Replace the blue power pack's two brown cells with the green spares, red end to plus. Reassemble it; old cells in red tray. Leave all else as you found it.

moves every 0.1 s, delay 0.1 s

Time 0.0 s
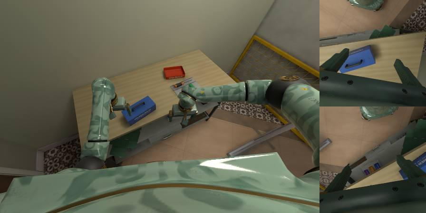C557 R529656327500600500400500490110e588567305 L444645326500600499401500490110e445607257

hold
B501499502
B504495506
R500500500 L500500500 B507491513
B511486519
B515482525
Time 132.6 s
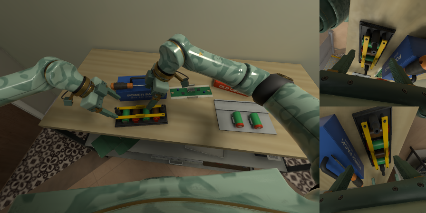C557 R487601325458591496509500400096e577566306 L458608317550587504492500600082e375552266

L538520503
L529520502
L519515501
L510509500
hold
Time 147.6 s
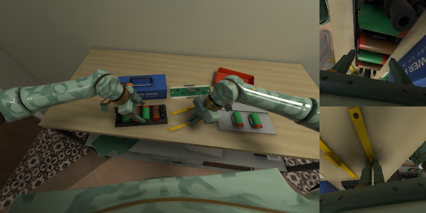C557 R533627309460590486532500405007e617568279 L480621319545589504492499600082e393562282

L500500500
hold
hold
L500501500
L500502501
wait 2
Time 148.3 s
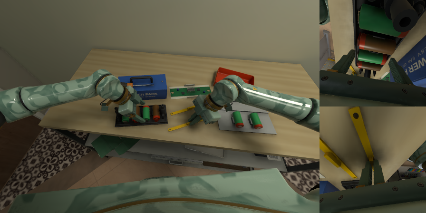C557 R533627309460590486532500405007e617568279 L480621319546589504492499600082e393562282

hold
R500502500500500500534 L500505500
L500511500
R500501500 L501513500
L501512499
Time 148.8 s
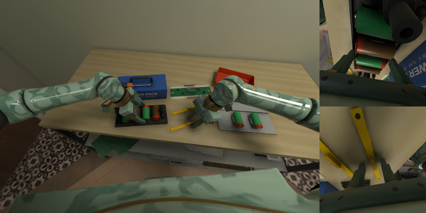C557 R534627309460590486532500405041e617568278 L480624319545589504492499600082e393563281

L501515499
L500519499
L500520499
hold
hold
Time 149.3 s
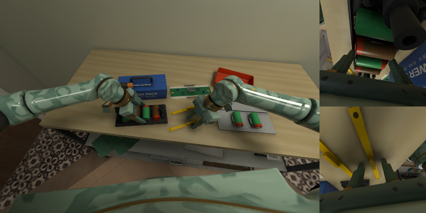C557 R533627309460590487532500405041e616569279 L480625320547588506492498600082e393564281

R499491502
R497481503500500499500
R488475506500502495500
R477471509500504492500
R469469512501506489500
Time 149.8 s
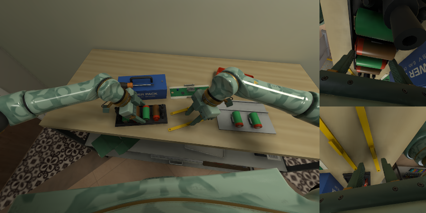C557 R529618310464592488530499405041e615567283 L480625320547588506492498600082e393564281

R464470514502507487500
R460475516502507486500
R458481516502508486500
R458487516503508486500
R462492515504507487500
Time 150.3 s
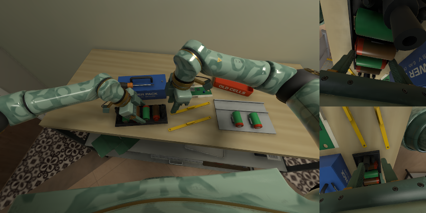C557 R508604317487599495516498401041e589560305 L480625320547588506492498600082e393564281

R472495511503505491500
R481497508502504495500
R491499506501502498500
hold
hold
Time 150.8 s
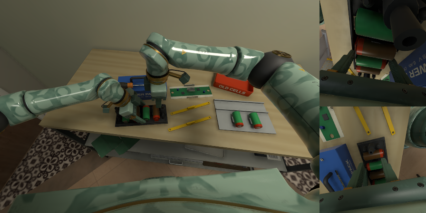C557 R497602321500600500508500400041e569553313 L480625320547588506492498600082e393564281

hold
hold
R499509502500500500538
R497517502
R495526502
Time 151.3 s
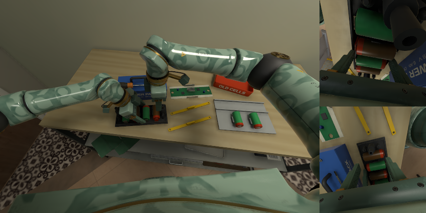C557 R497606321500600501508501400079e568556312 L480625320547588506492498600082e393564281

R494531502
R495528501
R496523501499499500500
R498518502
R499513502500500500500
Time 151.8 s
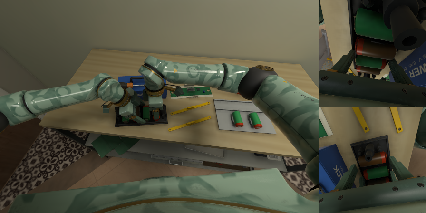C557 R494618321500600500509500400079e566562310 L480625320547588506492498600082e393564281

R500507502
R500503502
hold
hold
R500500502500500500492
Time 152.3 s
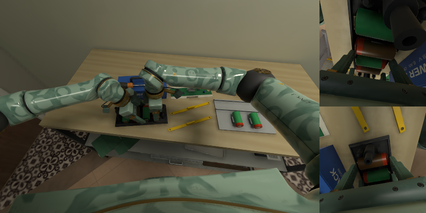C557 R494621321500600500509500400079e565564310 L480625320547588506492498600082e393564281

R500501502
R500504502e500497501
R500507502e500497501
hold
hold
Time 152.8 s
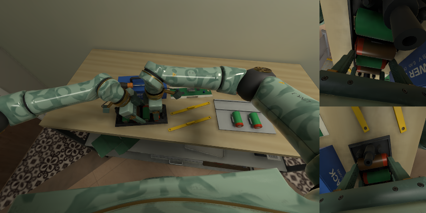C557 R494622321500600500509500400070e565564310 L480625320547588506492498600082e393564281

R500503501500500500460
R500502501500500500460
R500502502500500500460
R500502502500500500490
R500502502500500500490
R500502502500500500490
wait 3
R500499502
R500497502
R500494502
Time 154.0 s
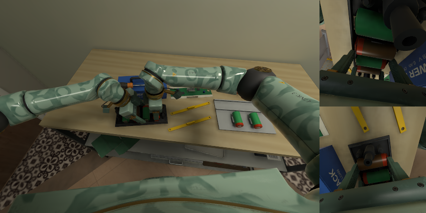C557 R494622321500600500509500400068e565563310 L480625320547588506492498600082e393564281

R500492502
R500490502
R500490502
R500485501
R500486501
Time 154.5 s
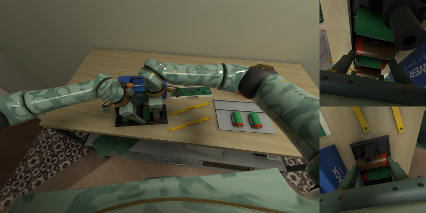C557 R494619321500600500509500400068e566562310 L480625320547588506492498600082e393564281

hold
R500500502
R500503502
hold
R500500502
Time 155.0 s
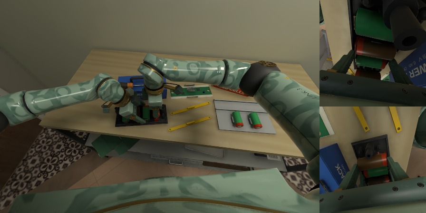C557 R494616321500600500509500400068e566560311 L480625320547588506492498600082e393564281

R500490502
R500478502
R500463502
R503456503
R515464509499502500500
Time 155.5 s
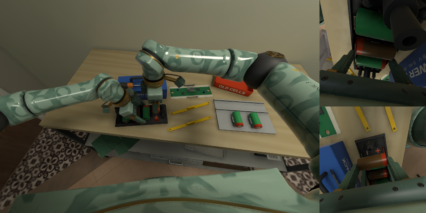C557 R494603321500600501509501400068e566554313 L480625320547588506492498600082e393564281

R529478516499504500500 L501518499
R542493523500506500500 L501511499
R550503527500507500500 L500503500499500500500
R553507527500507500500 L496496500500500497500
R553507526500507499500 L490491499501500494500
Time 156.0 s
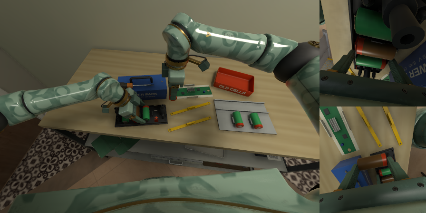C557 R514596330499600500499500400068e581547310 L480624319547588505492499600082e393564280

R553507525500507499500 L477491497501500487500
R553507525500507499500 L466495496501500482500
R553507526500507499500 L468498497501500483500
R552507527501507500500 L478499498500500488500
R554507527501507500500 L489500499500500493500
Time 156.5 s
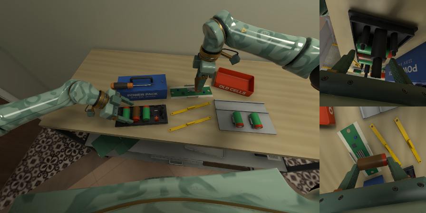C557 R544600346500600500485500401068e600546303 L467621318568573506491499600082e380565266

R553507526501507500500
R553507525500507499500
R554507526500507499500
R553507526501507500500
R552506526501506500500
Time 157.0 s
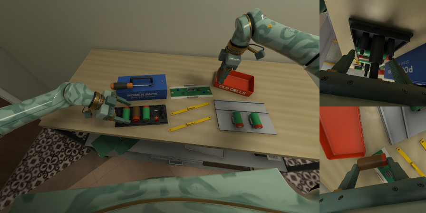C557 R574604360500600500472500404068e608546297 L465621318571571506491500600082e378566262

R550506525501506499500
R544506522500506499500
R533504517500505499500
R521502511501503499500
R509501505
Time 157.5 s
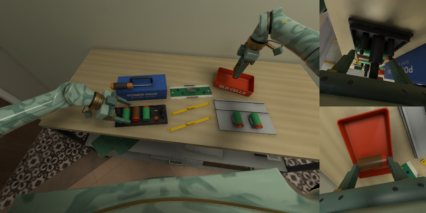C557 R597607372500600500462500407068e604546300 L465621318571571506491500600082e378566262

hold
R499499500
hold
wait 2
R500499499 L499499499
R500499498
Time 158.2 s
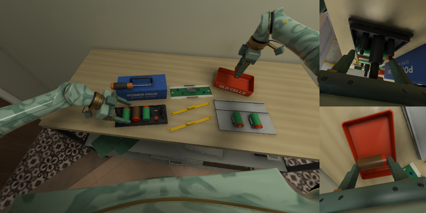C557 R598607373500600501462501407068e603546301 L465621317571571506491500600082e378566262

L500499499
hold
R499499499
hold
R500502499 L500502499
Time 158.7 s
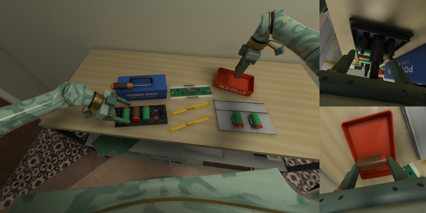C557 R598607373500600501462501407068e604546300 L465621317571571506491500600082e378566262

R501509499 L500507499
R500517498500501500500 L500511500
R500524497 L500512500
R500526497 L500512499
R500521499 L500516499
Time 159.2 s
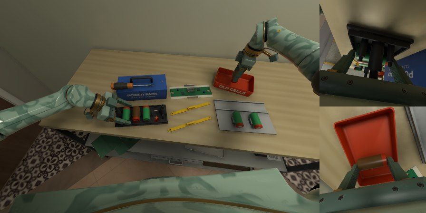C557 R598617372500600501461501408068e602551301 L465624318572570506492500600082e379568263

R500514500 L499519499
R499511501 L498519498
R499509502 L498519498
hold
hold
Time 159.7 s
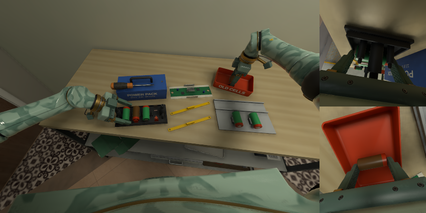C557 R598623372500600501461501408068e600554301 L465624319573568508492498600082e379568262

R500501502500500500511
hold
R500500502
hold
hold
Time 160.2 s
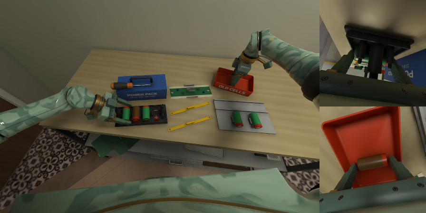C557 R598623372500600501461501408079e600554301 L465624319573568508492498600082e379568262

hold
hold
hold
R499501503
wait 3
R499491502
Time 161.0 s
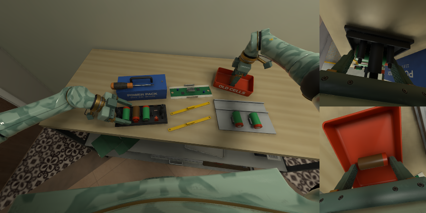C557 R598623372500600501461501408079e600554302 L465624319573568508492498600082e379568262

R499482499
R496480485500498500500
R493483469500495500500
R492488456499492500500
R490490448499491500500
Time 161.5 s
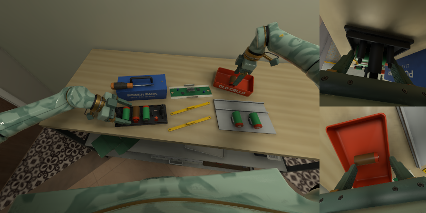C557 R596614363500600502466502406079e615549291 L465624319573568508492498600082e379568262

R489492446499491500500
R488492446498491501500
R488493445498491501500
R489492446499492500500
R489493449499492500500
